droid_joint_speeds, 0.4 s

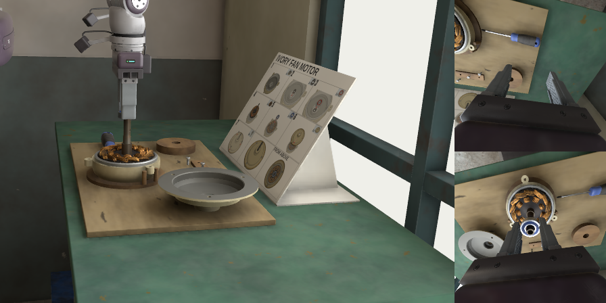R joints -32 36 22 105 0 17 31, 367 2 973, 0 0 -100, 0 100 0, 36. L joints 10 25 29 105 -1 21 -9, 396 252 1005, -1 0 -100, -1 100 0, 70. Torso joints 838. Base. Camera 199 -1208 1238, 29 92 -27, 96 -29 6

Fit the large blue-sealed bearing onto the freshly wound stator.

[-0.01, 0.24, 0.08, -0.14, -0.01, -0.19, 0.02, 0.51, 0.00, -0.01, 0.00, 0.01, 0.00, 0.00, 0.00, 0.26, 0.000, 0.000, 0.000, 0.000]
